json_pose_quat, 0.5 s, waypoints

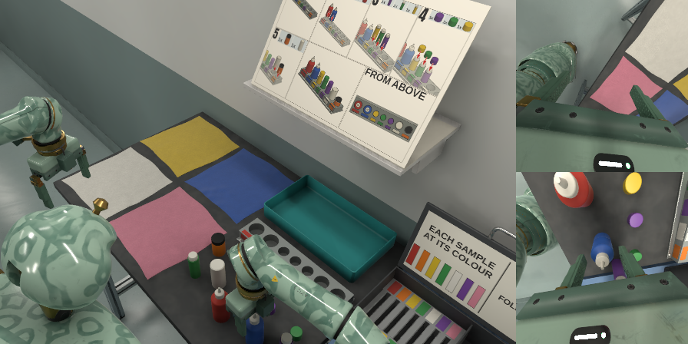R 406 -198 87, 0 -1 -100, 94 -33 0, 59. L 438 330 221, 0 -1 -100, 100 0 0, 110. Base. Camera -45 -443 962, 67 35 -66, 46 -89 0
{"right": {"position": [0.406, -0.198, 0.087], "rotation": [0.002, 0.817, 0.577, -0.002], "gripper": 0.059}, "left": {"position": [0.438, 0.330, 0.221], "rotation": [0.002, 0.708, 0.706, -0.004], "gripper": 0.110}, "base": [0.000, 0.000, 0.000]}

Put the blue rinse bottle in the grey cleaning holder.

{"right": {"position": [0.406, -0.197, 0.050], "rotation": [0.002, 0.817, 0.577, 0.001]}, "left": {"position": [0.438, 0.331, 0.221]}}
